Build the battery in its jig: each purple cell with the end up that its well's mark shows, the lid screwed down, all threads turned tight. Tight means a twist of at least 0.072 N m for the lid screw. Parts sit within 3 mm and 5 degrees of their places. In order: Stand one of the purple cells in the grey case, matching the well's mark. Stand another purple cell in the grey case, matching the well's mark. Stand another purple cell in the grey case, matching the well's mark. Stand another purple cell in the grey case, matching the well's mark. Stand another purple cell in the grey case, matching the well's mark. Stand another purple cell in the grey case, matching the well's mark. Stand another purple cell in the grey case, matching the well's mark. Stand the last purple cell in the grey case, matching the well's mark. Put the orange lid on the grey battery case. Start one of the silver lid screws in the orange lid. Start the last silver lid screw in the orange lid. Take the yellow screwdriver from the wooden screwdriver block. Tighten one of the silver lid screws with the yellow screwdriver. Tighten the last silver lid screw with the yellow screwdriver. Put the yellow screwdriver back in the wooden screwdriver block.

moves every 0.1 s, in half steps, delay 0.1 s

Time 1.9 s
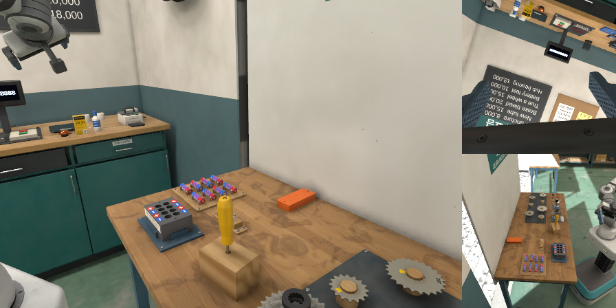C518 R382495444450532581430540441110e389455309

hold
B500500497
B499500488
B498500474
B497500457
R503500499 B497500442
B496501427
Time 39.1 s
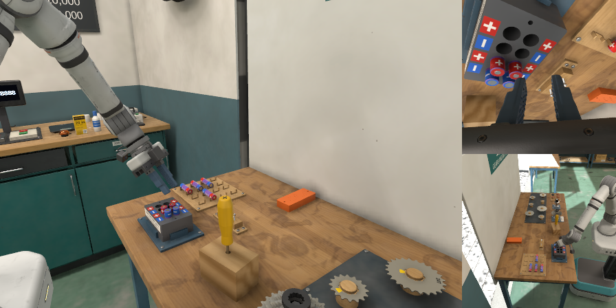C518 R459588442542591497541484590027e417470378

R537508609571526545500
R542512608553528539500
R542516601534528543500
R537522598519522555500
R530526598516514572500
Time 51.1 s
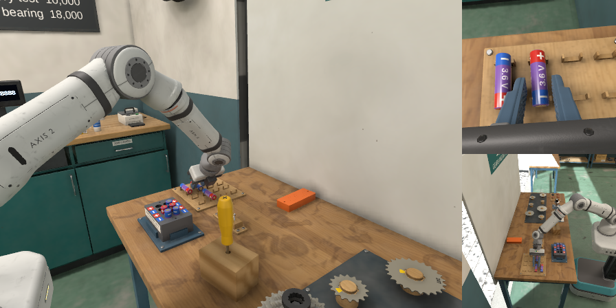C518 R468607487461572557582500557027e450505396

hold
hold
hold
hold
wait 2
R499472497499500497500
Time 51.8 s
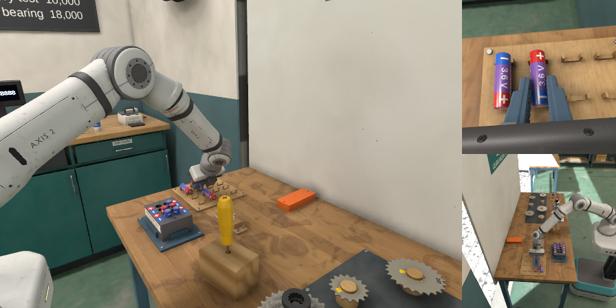C518 R468608487460572557582500557016e451505396

R497446491498498496500
R490430472490494486500
R481436452480490473500
R477446435473492449500
R478454424472492432500
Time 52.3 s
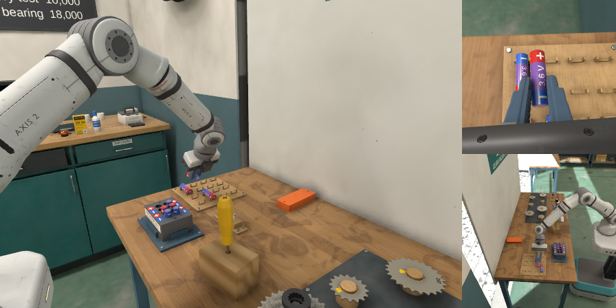C518 R466595481468582549579494561016e445494391

R479460422481490426500
R479464425488486430500
R471470422485478443500
R465474418473472454500
R467480415452474460500
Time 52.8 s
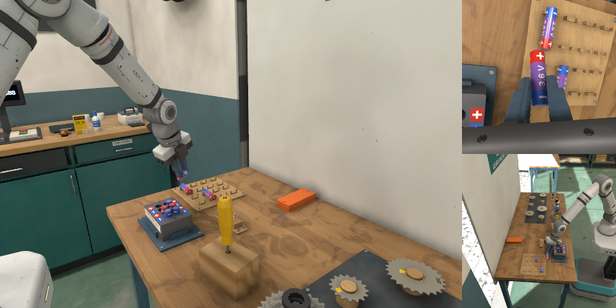C518 R460586461514593534558464574016e424471378

R472484411437478457500
R476484408429480445500
R478484405428478430500
R479488415443476430500
R477500428462476447500
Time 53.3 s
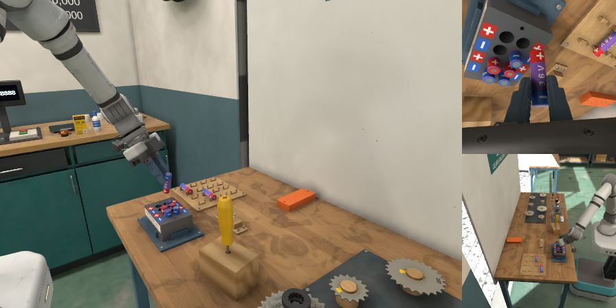C518 R453581438555583491529491595016e411468377

R483518449478482472500
R490534475489490488500
R497534493
hold
hold
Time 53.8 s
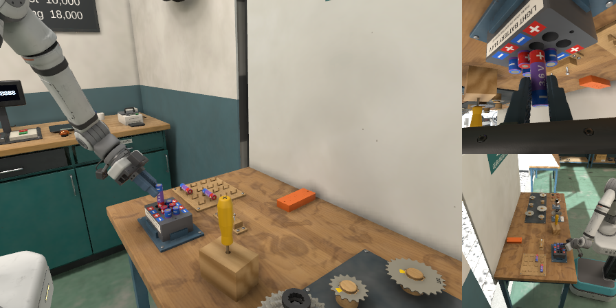C518 R451587430571569487517501598016e404470382

hold
R500502500
R500504500
R500508500
R500514500
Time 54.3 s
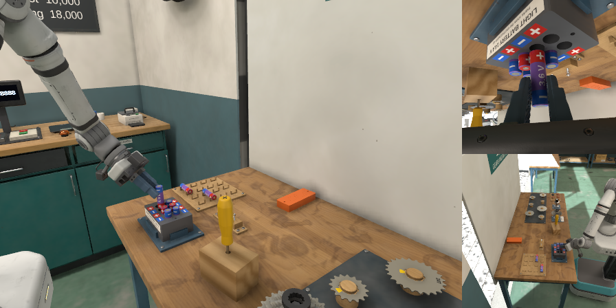C518 R451587430571570487518500598016e404471383

R500522500
R500526500
R500526500
R500524500
R500524500
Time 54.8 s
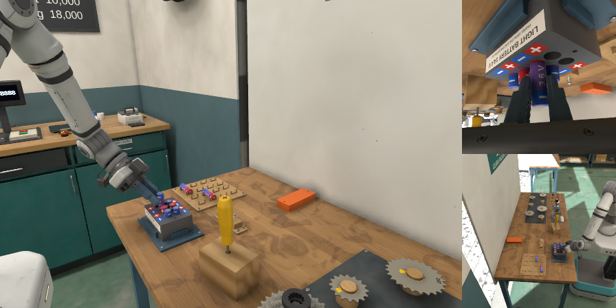C518 R451593430571570487518500598016e405474386

R500518500
R500512500
hold
hold
hold
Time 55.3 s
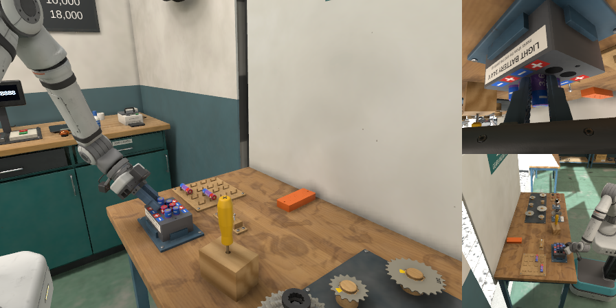C518 R451596430571570487518500598016e405476389

R500500500500502500510
R500500500500502500507
hold
hold
R500486500
R500464500
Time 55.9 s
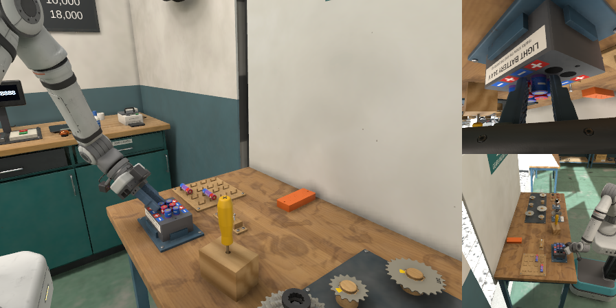C518 R451596430571570486518500598023e405476389

R507450504502504504500
R518456516508510510500
R530474531517520525504
R538494544531530548500
R540506552548530562500
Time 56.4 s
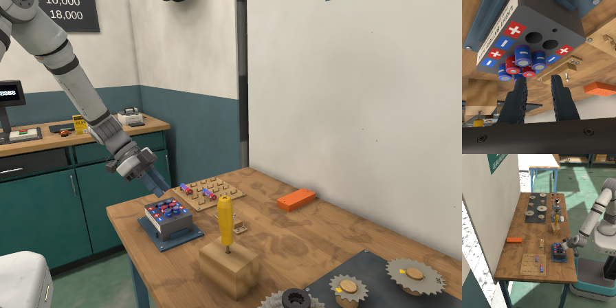C518 R455587434560579486528495596027e408471382

R542510560563524562500
R540508564568522553500
R547508564564524541500
R552510560548528536500
R551516554529528540500
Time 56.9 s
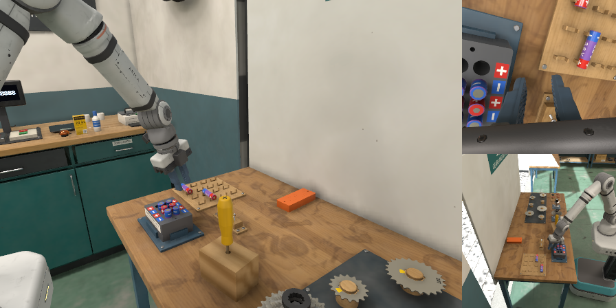C518 R466590449518595524557470576027e423469375

R545520552517522551500
R539524551514514566500
R533524552522510573500
R535526553533508567500
R532530549538510553500
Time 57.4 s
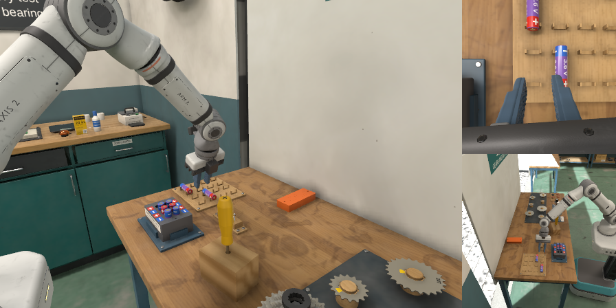C518 R476595463475588540578494562027e443483381

R525536535527510532500
R516538520515506514500
R505524508507502504500
hold
hold
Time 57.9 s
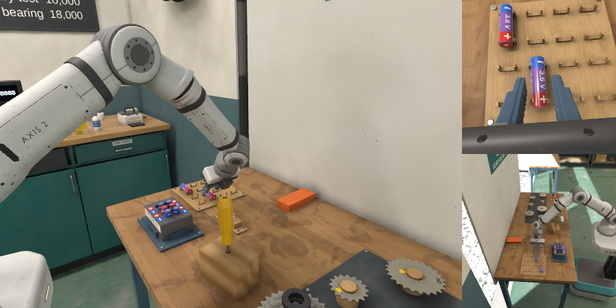C518 R482603469461573556582500557027e457498385

hold
R497500501
hold
R497500501
hold
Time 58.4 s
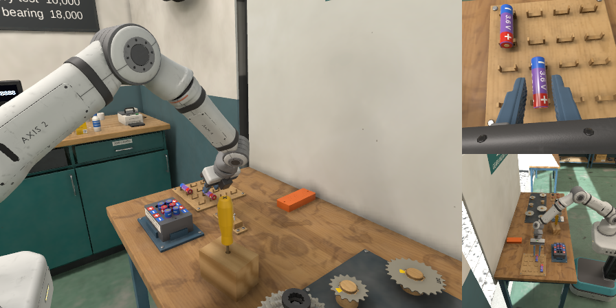C518 R481603469461573556582500557027e457498385

hold
R497504501
R499508502
R500516500
R500522500
R500522500
R500514500
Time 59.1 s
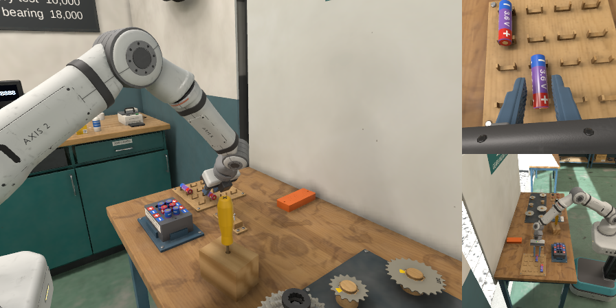C518 R481606469461573556582500557027e457499386

R500506500
hold
hold
R500498500499500502472
hold
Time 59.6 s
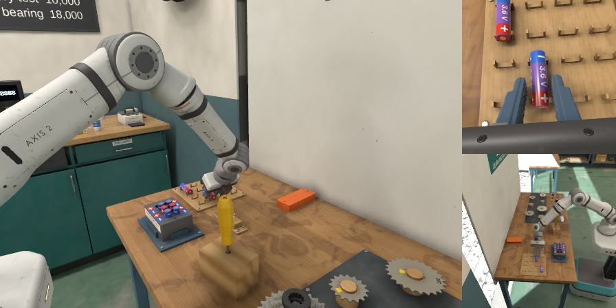C518 R481608469461573556582500557027e458501386

R500500500500500500500
hold
hold
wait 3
R498476499
R494452494496496495500
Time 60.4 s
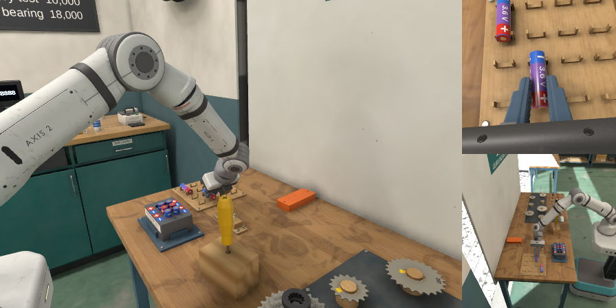C518 R481608469461573556582500557016e458501386

R483440482486492481500
R471446472474488467500
R468456465468488446500
R468462461472490429500
R465466461481488426500
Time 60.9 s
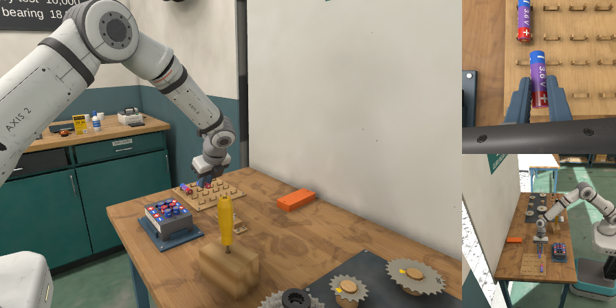C518 R476596464475588542577492563016e446486383

R462466463489484431500
R456472462484476447500
R447476457471470460500
R449482450451472461500
R454486446434478455500
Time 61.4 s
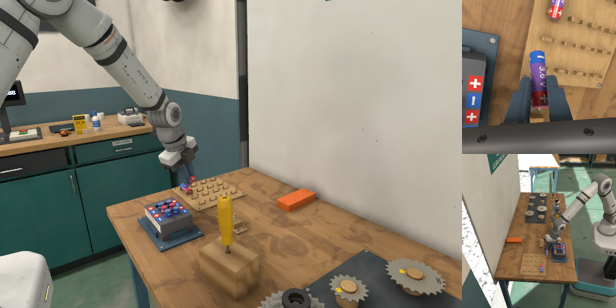C518 R466588454519595526553468578016e425470376

R461486446429482445500
R460486448436480433500
R461490454451476433500
R463504465468476451500
R474514478482482472500
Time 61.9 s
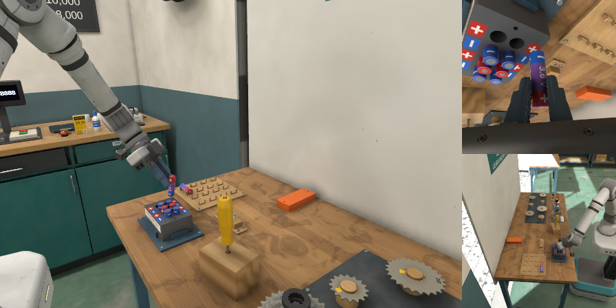C518 R455585441562577487526495596016e409473384

R487514487
hold
hold
hold
hold
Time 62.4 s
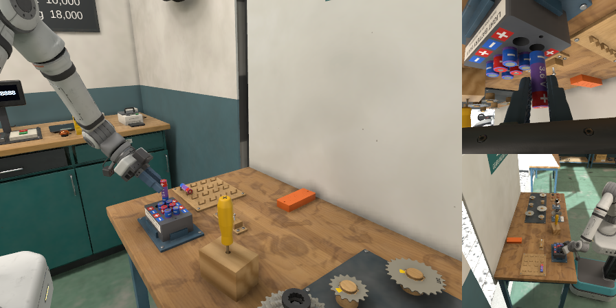C518 R452587438572568487518500598016e404474387

hold
hold
R503498499
hold
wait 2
R500504500
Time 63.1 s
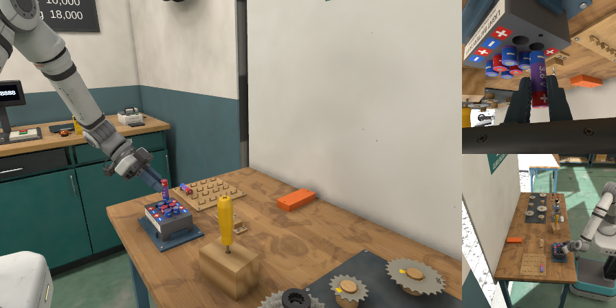C518 R452587438572568487518500598016e405474387

R499508502
R499516502
R500520500
R499526497
R500526500
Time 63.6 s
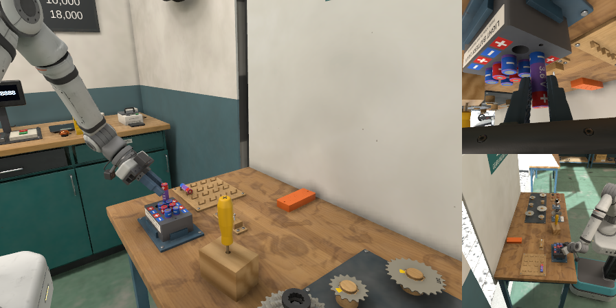C518 R452590438572568487518500598016e405476389

R500526500
R500524500
R500518500
R500510500
R500504500
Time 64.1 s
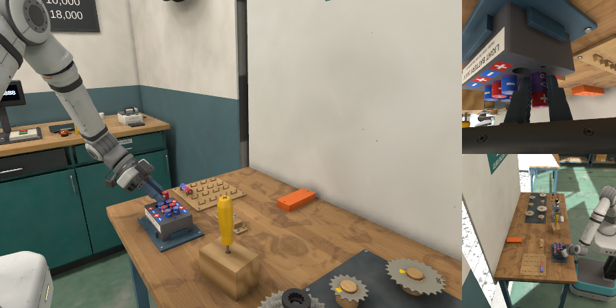C518 R452596438572568487518500598016e405479392

hold
hold
hold
R500500500500500500510
R500500500500500500507
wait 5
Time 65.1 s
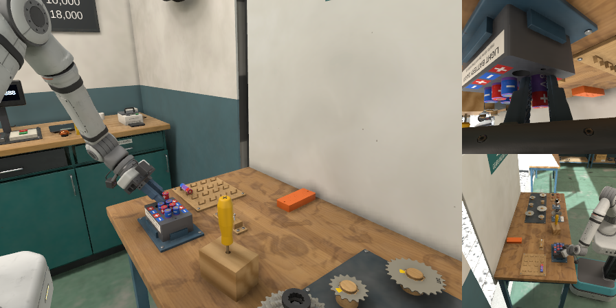C518 R452596438572568487518500598018e405480393

hold
R500488500
R498464499
R502452508504502505500
R508458524510510514500
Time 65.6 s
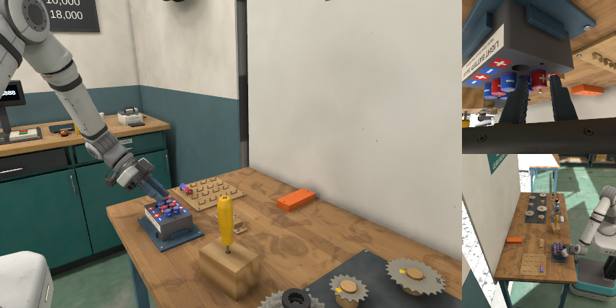C518 R452592438572568487518500598023e405476389

R512480541522518533504
R509498556537524557500
R507506564553522570500
R506508568564518567500
R508508569568518558500
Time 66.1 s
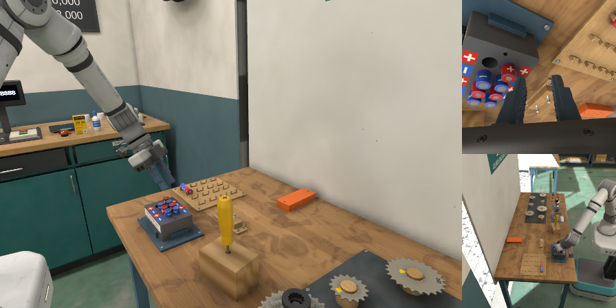C518 R454589449542591497535486592027e413473383

R513506568559522545500
R518510564545526541500
R518516561526526545500
R514520559515524555500
R507522556513518568500
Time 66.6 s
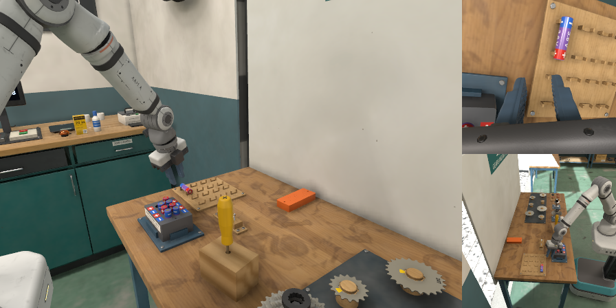C518 R457592465506594534563470572027e425475382

R502522556518512571500
R505524555528512563500
R507530548529514547500
R507536533519512529500
R504534519510508514500
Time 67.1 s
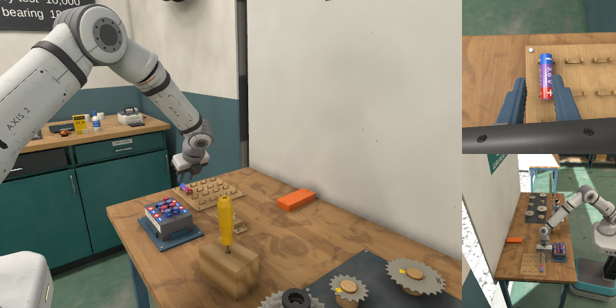C518 R459598479464578552580497559027e442491390

R500520507
hold
hold
hold
R500504500
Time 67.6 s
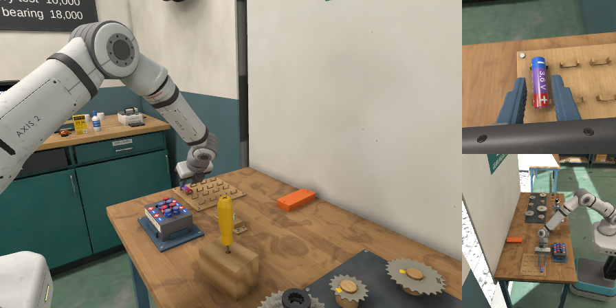C518 R460603481462573556582500557027e445495392

R500508500
R500518500
R500522500500498500500
R500520500
R500514500
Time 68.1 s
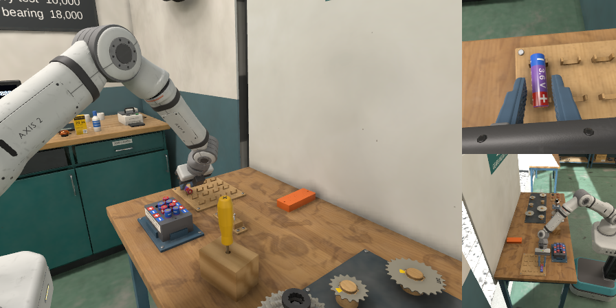C518 R460606482461573556582500557027e446497393

hold
hold
hold
R500500500500500500472
hold
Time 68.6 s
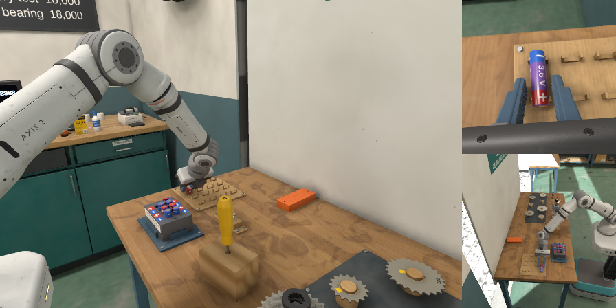C518 R460608482461573556582500557027e446498394

hold
hold
hold
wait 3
R498474496
R497450491498498496500
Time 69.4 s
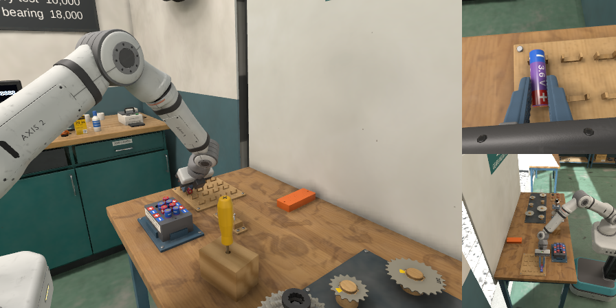C518 R460608482461573556582500557017e446498394

R492436478491492485500
R488442464482486472500
R485450453475486451500
R486456444474488433500
R486458441484486428500
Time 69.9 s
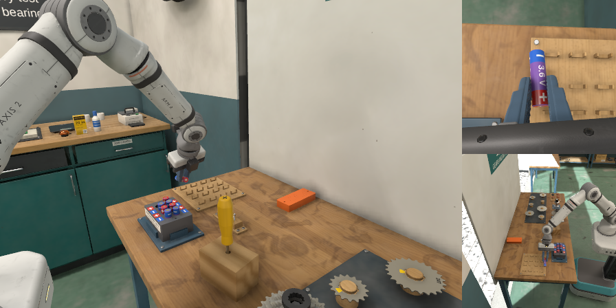C518 R457593472483590541574484566017e433480385

R485462443490482434500
R480468439485478445500
R474472436473474457500
R474478429455476459500
R479482425438480456500
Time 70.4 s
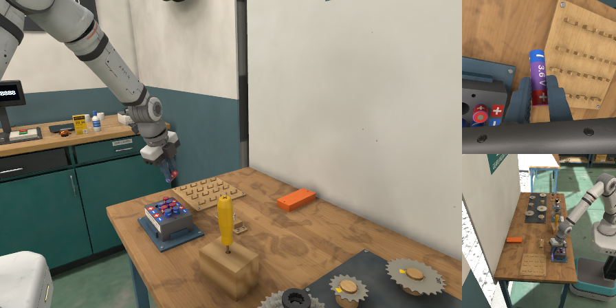C518 R453585458517595527549468581017e420469376

R483484423431482441500
R487482420430482427500
R485484426445480427500
R483496437463478443500
R486518455478484467500
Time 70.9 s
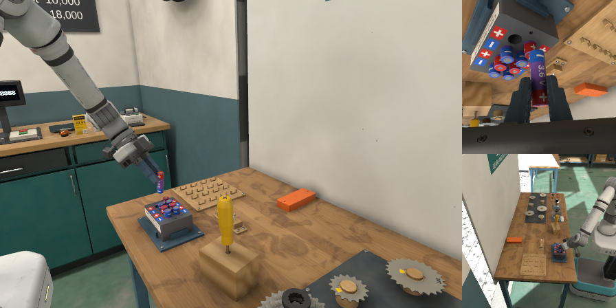C518 R449581439564576488524495597017e406470380

R493536477490492486500
R497534493
R498518499
hold
R500500500
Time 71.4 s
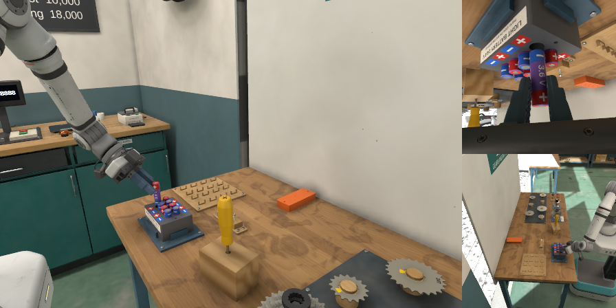C518 R447587435572568487518500598017e402473385

hold
hold
R500502500
R500508500
R500516500
R500520500
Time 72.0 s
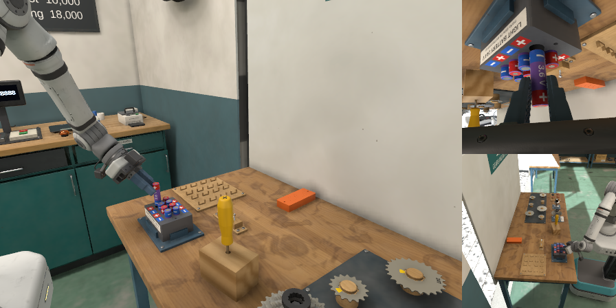C518 R447587435572568487518500598017e402473386

R500524500
R500526500
R500526500
R500524500
R500516500
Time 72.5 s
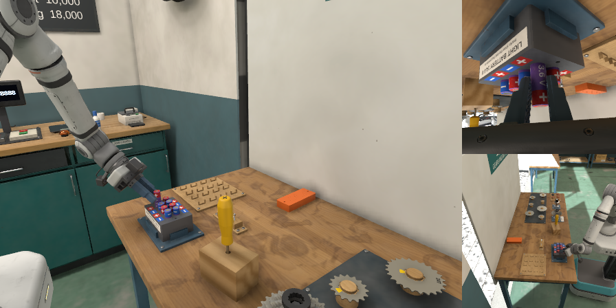C518 R447594435572568487518500598017e402477390

R500512500
hold
hold
hold
R500498500500500500510
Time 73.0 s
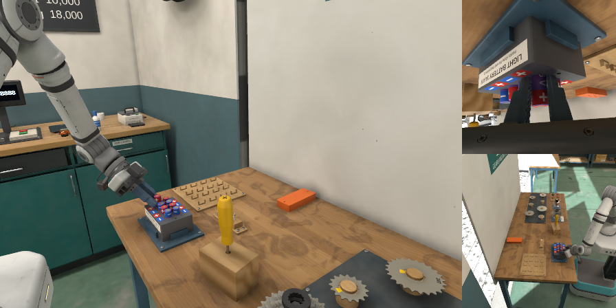C518 R447596435572568487518500598017e402478391

R500500500500500500507
hold
hold
R500496500
R501476498
